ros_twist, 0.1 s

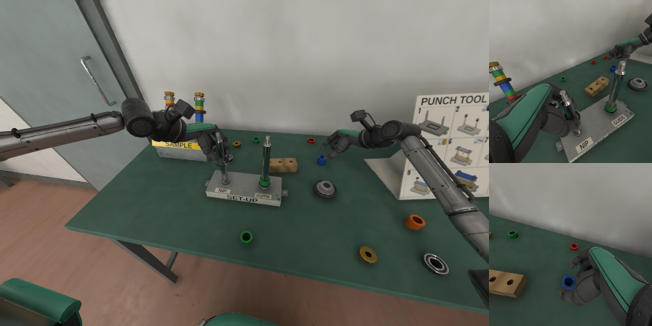R 682 -150 56, -2 51 -86, 100 5 1, 29, tips 15 17 124, 15 78 125, 6 43 74, -10 40 66, -21 39 59. L 496 177 143, 0 -44 -90, -99 13 -6, 18, tips 17 -30 124, 24 -64 125, 7 -63 125, -10 -40 66, -21 -39 60. Base. Head 13 33. Camera 158 20 444, 71 19 -67, 23 -97 -4

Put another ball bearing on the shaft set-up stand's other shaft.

right_twist: {linear: {x: 0.000, y: 0.000, z: 0.000}, angular: {x: 0.00, y: 0.00, z: 0.00}}
right_gripper: {position: 0.029}
right_thumb: {thumb_x: 0.000, thumb_y: 0.000, thumb_z: 0.000}
right_index: {index_x: 0.000, index_y: 0.000, index_z: 0.000}
right_middle: {middle_x: 0.000, middle_y: 0.000, middle_z: 0.000}
right_ring: {ring_x: 0.000, ring_y: 0.000, ring_z: 0.000}
right_little: {little_x: 0.000, little_y: 0.000, little_z: 0.000}
left_twist: {linear: {x: 0.005, y: 0.000, z: -0.102}, angular: {x: 0.00, y: 0.00, z: 0.00}}
left_gripper: {position: 0.019}
left_thumb: {thumb_x: 0.000, thumb_y: 0.000, thumb_z: 0.000}
left_index: {index_x: 0.000, index_y: 0.000, index_z: 0.000}
left_middle: {middle_x: 0.000, middle_y: 0.000, middle_z: 0.000}
left_ring: {ring_x: 0.000, ring_y: 0.000, ring_z: 0.000}
left_little: {little_x: 0.000, little_y: 0.000, little_z: 0.000}
cmd_vel: {linear: {x: 0.000, y: 0.000}, angular: {z: 0.00}}
head: {pan: 0.00, tilt: 0.00}
